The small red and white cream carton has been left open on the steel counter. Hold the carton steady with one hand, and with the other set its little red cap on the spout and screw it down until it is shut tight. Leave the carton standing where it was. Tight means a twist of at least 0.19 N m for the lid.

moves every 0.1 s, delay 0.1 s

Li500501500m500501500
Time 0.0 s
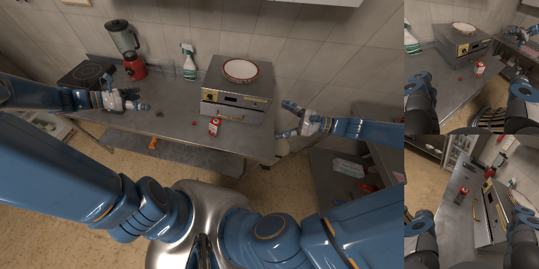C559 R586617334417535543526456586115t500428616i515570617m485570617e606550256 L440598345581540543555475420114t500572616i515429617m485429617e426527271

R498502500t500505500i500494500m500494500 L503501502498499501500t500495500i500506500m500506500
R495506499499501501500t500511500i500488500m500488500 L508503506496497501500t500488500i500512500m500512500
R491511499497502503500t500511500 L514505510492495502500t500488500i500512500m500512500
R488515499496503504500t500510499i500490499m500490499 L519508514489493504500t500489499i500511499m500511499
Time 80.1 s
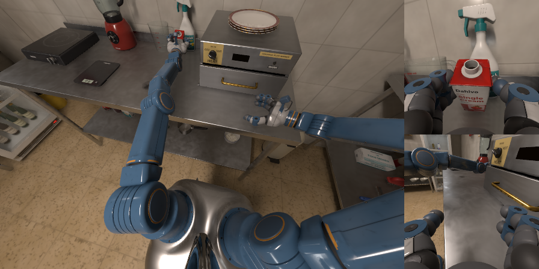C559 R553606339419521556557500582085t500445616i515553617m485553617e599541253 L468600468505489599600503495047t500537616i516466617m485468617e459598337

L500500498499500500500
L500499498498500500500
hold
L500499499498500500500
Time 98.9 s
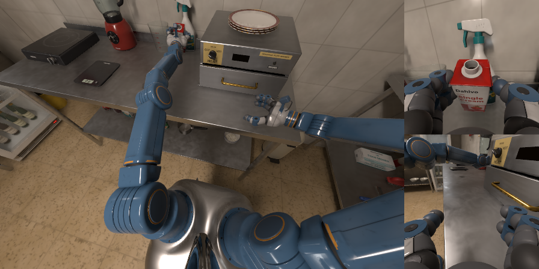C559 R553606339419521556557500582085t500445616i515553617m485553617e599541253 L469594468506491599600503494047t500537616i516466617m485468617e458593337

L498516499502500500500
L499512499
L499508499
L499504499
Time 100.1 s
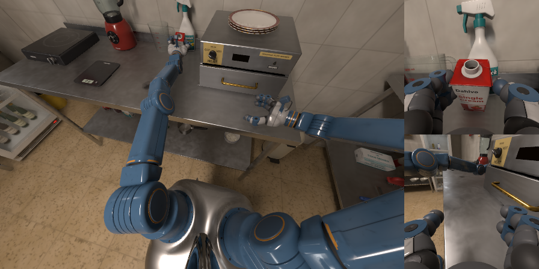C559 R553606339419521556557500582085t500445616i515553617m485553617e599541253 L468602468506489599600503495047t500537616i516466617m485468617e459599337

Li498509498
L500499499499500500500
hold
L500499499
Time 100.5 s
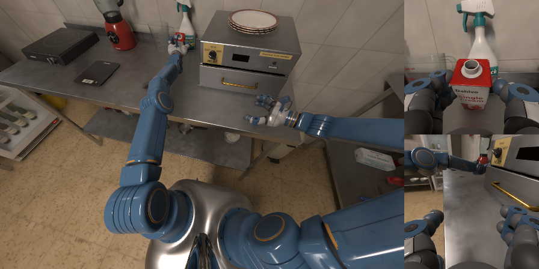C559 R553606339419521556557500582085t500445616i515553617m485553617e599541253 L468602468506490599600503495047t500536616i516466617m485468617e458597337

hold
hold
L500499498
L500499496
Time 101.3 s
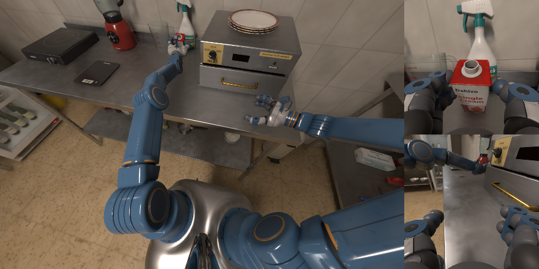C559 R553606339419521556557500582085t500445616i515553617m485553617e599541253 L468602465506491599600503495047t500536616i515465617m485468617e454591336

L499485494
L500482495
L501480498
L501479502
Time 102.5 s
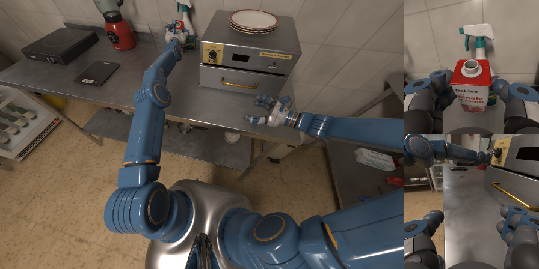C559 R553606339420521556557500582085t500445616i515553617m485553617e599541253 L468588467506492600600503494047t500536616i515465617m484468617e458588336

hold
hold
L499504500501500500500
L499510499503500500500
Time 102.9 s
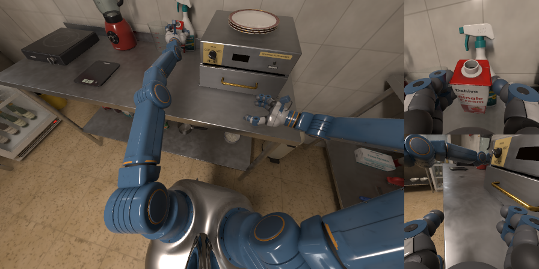C559 R553606339419521556557500582085t500445616i515553617m485553617e599541253 L468588467506492600600503494047t500536616i515465617m484468617e458588336

L499517499504500500500
L500519499505500500500
L500519499505500500500
L499517499504500500500
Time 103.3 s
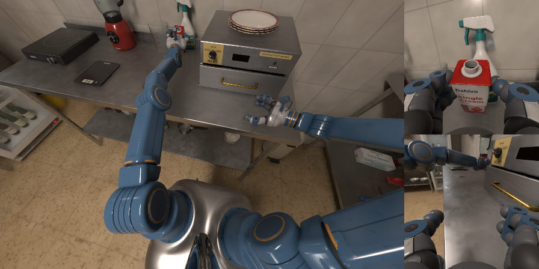C559 R553606339419521556557500582085t500445616i515553617m485553617e599541253 L468596467506487599600503495047t500536616i515465617m484468617e458596337

L499512499
L500507499
L501505499
L500504499
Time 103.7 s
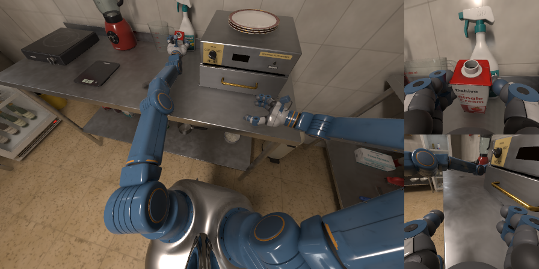C559 R553606339419521556557500582085t500445616i515553617m485553617e599541253 L468602467506485599600503495047t500536616i515465617m484468617e458600337

L500502499
L500501499
hold
hold
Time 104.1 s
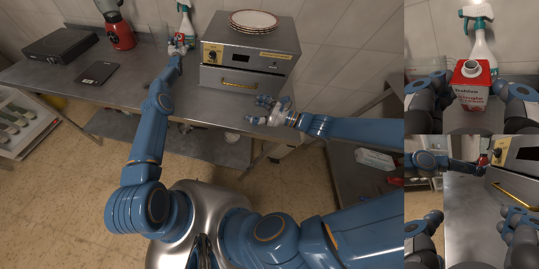C559 R553606339419521556557500582085t500445616i515553617m485553617e599541253 L468603467506484599600503495047t500536616i515465617m484468617e458601337

hold
hold
L500499499499500500500
L500499499498500500500
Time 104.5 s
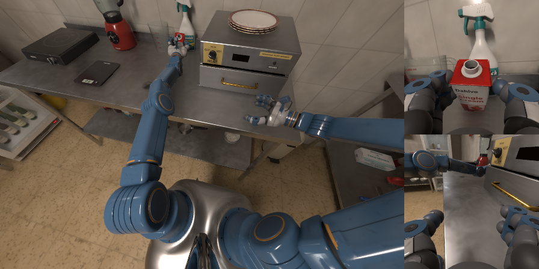C559 R553606339419521556557500582085t500445616i515553617m485553617e599541253 L468603467506484599600503495047t500536616i516465617m485468617e458600337

L499499499498500500500
L499499499
L500499499499500500500
L500498499498500500500
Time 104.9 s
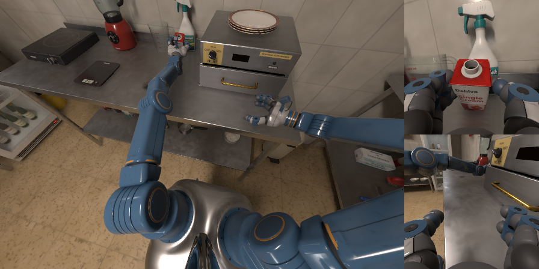C559 R553606339419521556557500582085t500445616i515553617m485553617e599541253 L468603467506487599600503495047t500536616i516465617m485468617e457598337

L500497499
L500496499499500500500
L500497499498500500500
L500496498
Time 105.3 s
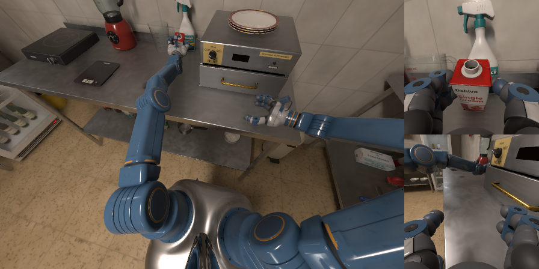C559 R553606339419521556557500582085t500445616i515553617m485553617e599541253 L468602467506489599600503494047t500536616i516465617m485468617e456595337

L499495497499500501500
L499495497498500500500
L499494498
L500492498
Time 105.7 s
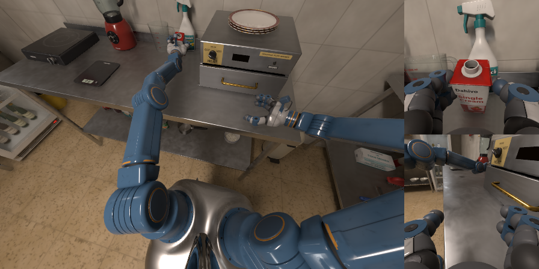C559 R553606339419521556557500582085t500445616i515553617m485553617e599541253 L468601466506492600600503494047t500536616i516465617m485468617e454591336

L501490499
L500484499
L500481500
L500479501501500500500
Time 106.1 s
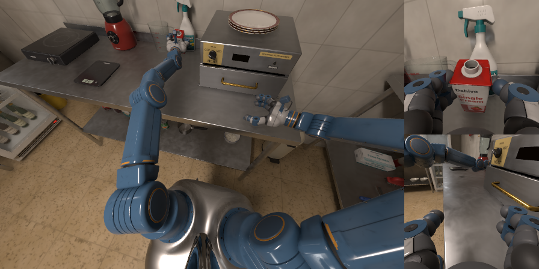C559 R553606339419521556557500582085t500445616i515553617m485553617e599541253 L468597466506493600600503494047t500536616i516465617m485468617e454588336

L501479502502500500500
L500482502503499500500
L500487502
L500491501502500500500
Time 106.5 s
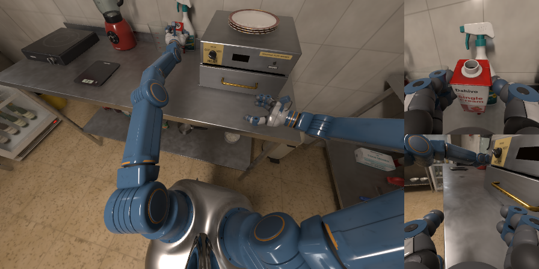C559 R553606339419521556557500582085t500445616i515553617m485553617e599541253 L468589467505491599600503495047t500536616i516465617m485468617e456587336

L500494500
hold
hold
hold
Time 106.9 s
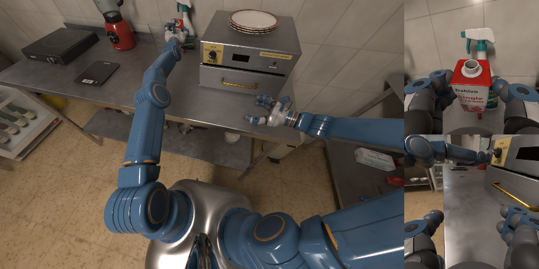C559 R553606339419521556557500582085t500445616i515553617m485553617e599541253 L468587467505490599600503495047t500536616i516465617m485468617e457589336

hold
hold
hold
hold
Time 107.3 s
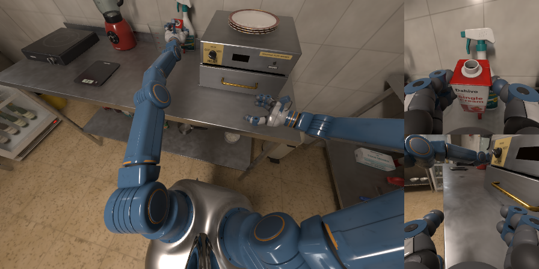C559 R553606339419521556557500582085t500445616i515553617m485553617e599541253 L468587467505490599600503495047t500536616i516465617m485468617e457589336

hold
hold
hold
hold
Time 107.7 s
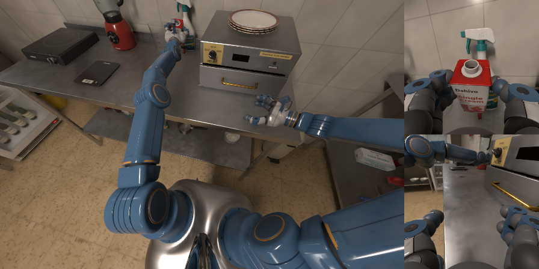C559 R553606339419521556557500582085t500445616i515553617m485553617e599541253 L468587467505490599600503495047t500536616i516465617m485468617e457589336

hold
hold
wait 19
Li498510497m502503500
L501501500
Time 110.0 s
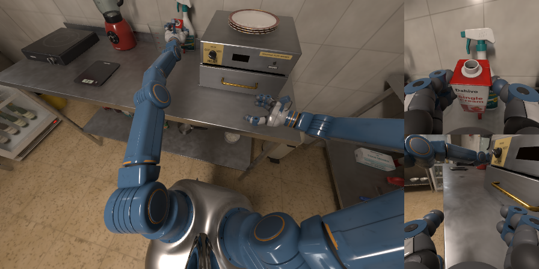C559 R553606339419521556557500582085t500445616i515553617m485553617e599541253 L468587467505490599600503495047t500536616i516465617m485468617e457589336

L501507500501500500500
L502513499502500500500
L502518499502500500500
L502519500502500500500
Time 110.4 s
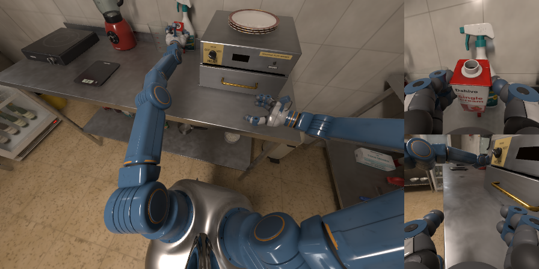C559 R553606339419521556557500582085t500445616i515553617m485553617e599541253 L468591467505488599600503495047t500536616i515465617m485468617e457591336

L502517500
L501514499
L500510499501500500500
L500506499
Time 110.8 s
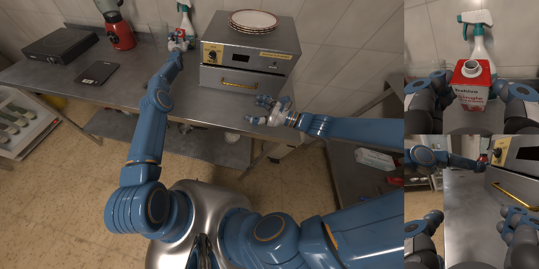C559 R553606339419521556557500582085t500445616i515553617m485553617e599541253 L469598467505487599600503495047t500536616i515465617m485468617e458596337

L500504499
L500503499
L500502499
hold
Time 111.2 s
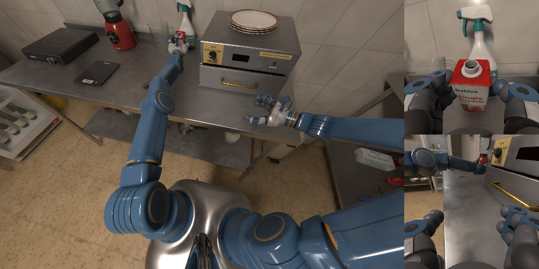C559 R553606339419521556557500582085t500445616i515553617m485553617e599541253 L469601467505487599600503495047t500536616i515465617m485468617e459598337

L500499499
hold
hold
hold
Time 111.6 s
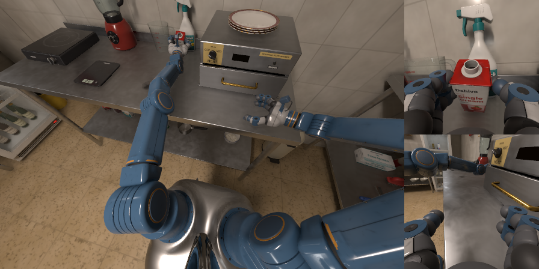C559 R553606339419521556557500582085t500445616i515553617m485553617e599541253 L469601467505487599600503495047t500536616i515465617m485468617e459599337

L500499499500500500500
L500499499499500500500
hold
L500499499499500500500
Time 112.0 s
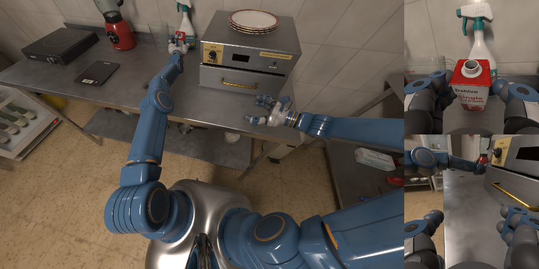C559 R553606339419521556557500582085t500445616i515553617m485553617e599541253 L469601467505488599600503495047t500536616i515465617m485468617e458598337

hold
Li499510497m500504500
hold
hold
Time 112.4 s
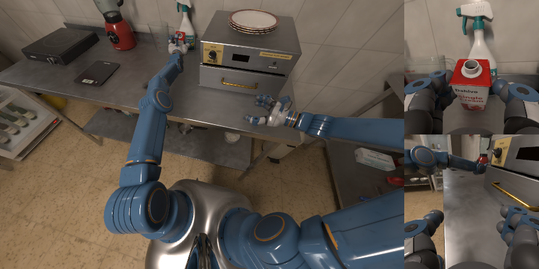C559 R553606339419521556557500582085t500445616i515553617m485553617e599541253 L469601467505489599600503495047t500536616i515465617m485468617e458597337

L500499499499500500500
L500499498
L500498498499500500500
L500499498499500500500
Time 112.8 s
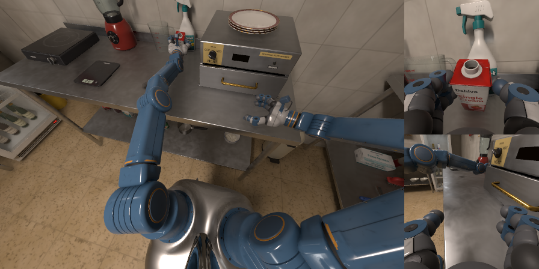C559 R553606339419521556557500582085t500445616i515553617m485553617e599541253 L469601467505490599600503495047t500536616i515465617m484468617e457595337

L500498498499500500500
L500498498498500500500
hold
L500498499499500500500
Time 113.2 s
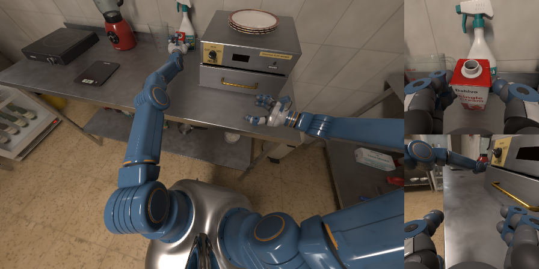C559 R553606339419521556557500582085t500445616i515553617m485553617e599541253 L469601466505493600600503495047t500536616i515465617m484468617e456592337

L500498498499500500500
L500498498498500500500
L499498498
L500498498499500500500
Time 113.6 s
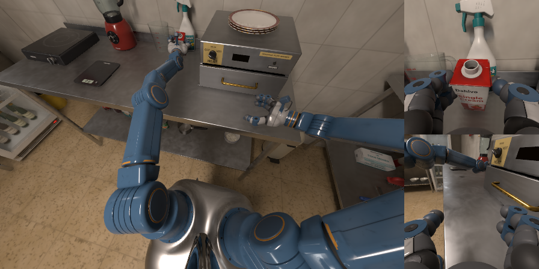C559 R553606339419521556557500582085t500445616i515553617m485553617e599541253 L469601466505495600600503495047t500536616i515465617m484468617e455590336

L500498498499500500500
L500497498499500500500
L500497498498500500500
L500497497
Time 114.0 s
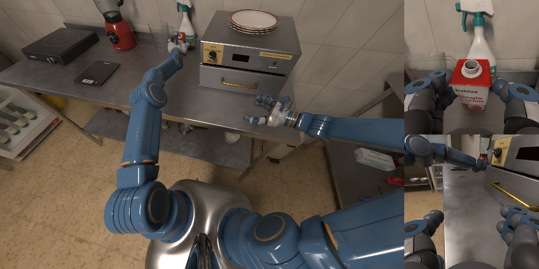C559 R553606339419521556557500582085t500445616i515553617m485553617e599541253 L469600465505498600600503495047t500536616i515465617m484468617e454588336

L500496497499500500500
L499496497499500500500
L500496497499500500500
L499494497499500500500
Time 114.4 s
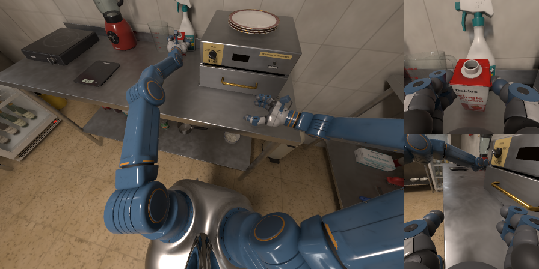C559 R553606339419521556557500582085t500445616i515553617m485553617e599541253 L469600464506500600600503494047t500536616i515465617m484468617e453585335

L500493497
L500492497
L500489499
L500486502502500500500
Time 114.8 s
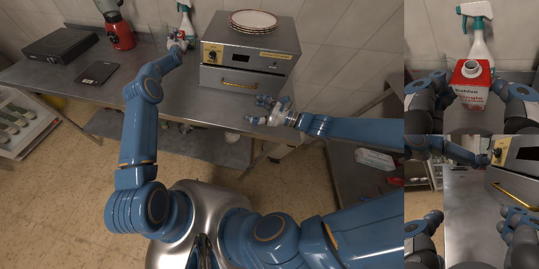C559 R553606339419521556557500582085t500445616i515553617m485553617e599541253 L469596464506501600600503494047t500536616i515465617m484468617e453581334

L500485504504500500500
L501486506505500500500
L501487506506500500500
L501489505506500500500
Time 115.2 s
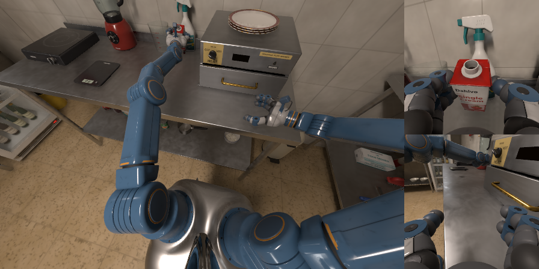C559 R553606339420521556557500582085t500445616i515553617m485553617e599541253 L469591466506496600600503495047t500536616i515465617m484468617e455583335

L499493503505500500500
L500496502
L500497500502500500500
hold
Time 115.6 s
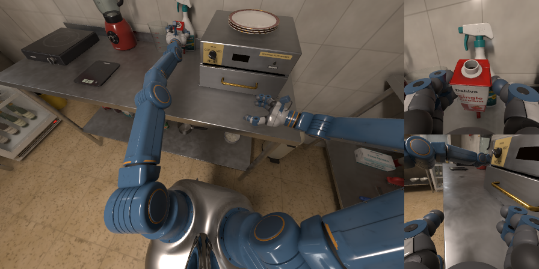C559 R553606339420521556557500582085t500445616i515553617m485553617e599541253 L469589467506491599600503495047t500536616i515465617m484468617e458590336

hold
hold
hold
hold
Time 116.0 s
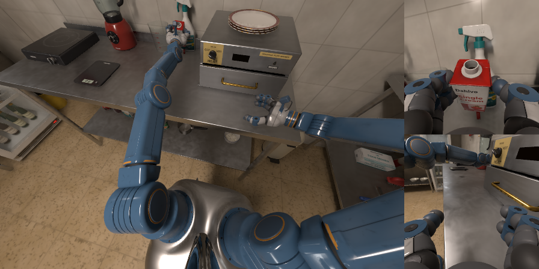C559 R553606339419521556557500582085t500445616i515553617m485553617e599541253 L469589467506490599600503495047t500536616i515465617m484468617e458590336

hold
hold
hold
hold
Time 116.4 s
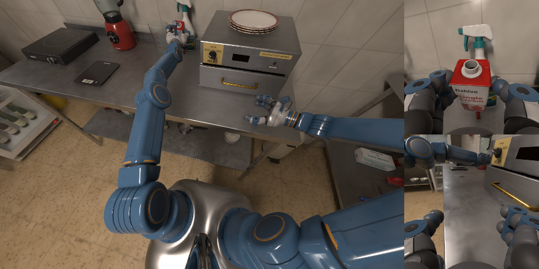C559 R553606339419521556557500582085t500445616i515553617m485553617e599541253 L469589467506490599600503495047t500536616i515465617m484468617e458590336

Li500510497m502504499
hold
hold
hold
